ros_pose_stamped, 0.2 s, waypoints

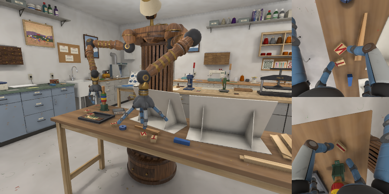R 376 -466 871, -1 0 -100, -58 81 1, 61, tips 0 -40 178, 145 0 159, 0 40 178, -146 0 158. L 730 286 889, 0 -1 -100, -78 -63 0, 63, tips 0 41 179, 146 0 157, 0 -41 179, -146 0 157. Base. Camera 1492 707 1236, -87 -46 -20, -47 88 0
right_pose: {position: {x: 0.3760, y: -0.4661, z: 0.8709}, orientation: {x: 0.304, y: -0.953, z: -0.003, w: 0.002}}
right_gripper: {position: 0.0612}
right_thumb: {thumb_x: 0.0000, thumb_y: -0.0405, thumb_z: 0.1783}
right_index: {index_x: 0.1447, index_y: 0.0000, index_z: 0.1585}
right_middle: {middle_x: 0.0003, middle_y: 0.0404, middle_z: 0.1784}
right_ring: {ring_x: -0.1456, ring_y: 0.0000, ring_z: 0.1579}
left_pose: {position: {x: 0.7304, y: 0.2860, z: 0.8887}, orientation: {x: 0.902, y: -0.431, z: 0.002, w: 0.002}}
left_gripper: {position: 0.0629}
left_thumb: {thumb_x: 0.0000, thumb_y: 0.0412, thumb_z: 0.1791}
left_index: {index_x: 0.1461, index_y: 0.0000, index_z: 0.1573}
left_middle: {middle_x: -0.0001, middle_y: -0.0413, middle_z: 0.1790}
left_ring: {ring_x: -0.1460, ring_y: 0.0000, ring_z: 0.1573}
base: {forward: 0.0000, left: 0.0000, turn_left: 0.000}

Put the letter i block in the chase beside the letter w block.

right_pose: {position: {x: 0.3755, y: -0.4669, z: 0.8429}, orientation: {x: 0.304, y: -0.953, z: -0.002, w: 0.001}}
right_gripper: {position: 0.0586}
right_thumb: {thumb_x: 0.0000, thumb_y: -0.0384, thumb_z: 0.1783}
right_index: {index_x: 0.1417, index_y: 0.0000, index_z: 0.1605}
right_middle: {middle_x: 0.0003, middle_y: 0.0384, middle_z: 0.1784}
right_ring: {ring_x: -0.1426, ring_y: 0.0000, ring_z: 0.1609}
left_pose: {position: {x: 0.7303, y: 0.2853, z: 0.8893}, orientation: {x: 0.902, y: -0.431, z: 0.003, w: 0.002}}
left_gripper: {position: 0.0626}
left_index: {index_x: 0.1458, index_y: 0.0000, index_z: 0.1575}
left_middle: {middle_x: -0.0001, middle_y: -0.0414, middle_z: 0.1790}
left_ring: {ring_x: -0.1470, ring_y: 0.0000, ring_z: 0.1568}
